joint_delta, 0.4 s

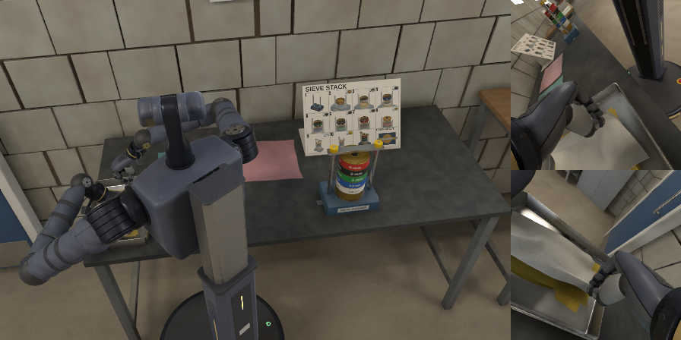R joints 72 31 -92 101 60 -46 21, 516 7 75, 1 2 -100, 56 83 3, 0, tips 16 31 123, 18 45 124, 6 43 124, -10 43 56, -22 42 51. L joints 39 42 -53 117 91 -85 -63, 338 103 74, -1 -2 -100, 56 83 -2, 0, tips 16 -29 123, 19 -45 124, 6 -41 122, -10 -43 56, -22 -42 51. Torso joints 662. Base. Camera -784 448 1324, 55 -47 -69, -67 -74 -3

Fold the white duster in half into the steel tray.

R468531491517468524499500t501519494i502492496m499494496r500500500l501500500 L473478473496453528503500t501480494i501508496m499505497r500500500l501501501 B500500500
